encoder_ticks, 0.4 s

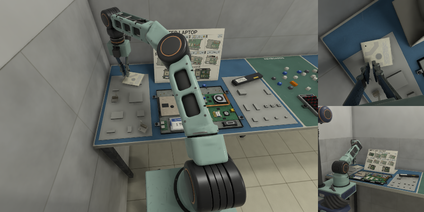R joints -2 66 65 47 -55 90 59, 635 257 916, -1 0 -100, -27 -96 0, 11. Torso joints 269. Base. Head -6 52. Camera -5 127 1399, 61 -6 -79, -10 -99 0
2031,2795,2782,2585,1423,3074,2719,11,269,0,0,2048,1980,2640

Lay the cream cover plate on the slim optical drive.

1972,2835,2756,2490,1415,3077,2736,11,269,0,0,2048,1981,2640
